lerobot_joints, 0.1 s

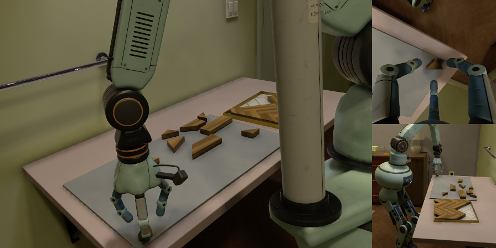R joints -63 38 120 -23 19 -22, 156 379 51, 0 0 -100, -30 95 0, 59, tips 0 -37 146, 32 19 146, -33 19 146. Torso joints 268. Base. Camera -357 463 478, 86 -32 -40, -39 -92 -9
{"j1.pos": -63.4, "j2.pos": 37.7, "j3.pos": 120.4, "j4.pos": -23.3, "j5.pos": 19.3, "j6.pos": -22.4, "grip.pos": 41, "thumb_x.pos": 0.0, "thumb_y.pos": -37.0, "thumb_z.pos": 146.2, "index_x.pos": 32.3, "index_y.pos": 18.5, "index_z.pos": 146.2, "middle_x.pos": -32.6, "middle_y.pos": 18.7, "middle_z.pos": 146.2, "t1.pos": 268.1, "forward.pos": 0.0, "left.pos": 0.0, "turn_left.pos": 0.0}

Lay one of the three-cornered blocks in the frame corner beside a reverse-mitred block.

{"j1.pos": -63.2, "j2.pos": 40.3, "j3.pos": 119.8, "j4.pos": -25.6, "j5.pos": 17.6, "j6.pos": -20.6, "grip.pos": 26, "thumb_x.pos": 0.0, "thumb_y.pos": -25.6, "thumb_z.pos": 146.2, "index_x.pos": 22.0, "index_y.pos": 12.3, "index_z.pos": 146.2, "middle_x.pos": -22.7, "middle_y.pos": 12.7, "middle_z.pos": 146.2, "t1.pos": 268.0, "forward.pos": 0.0, "left.pos": -0.2, "turn_left.pos": 0.0}
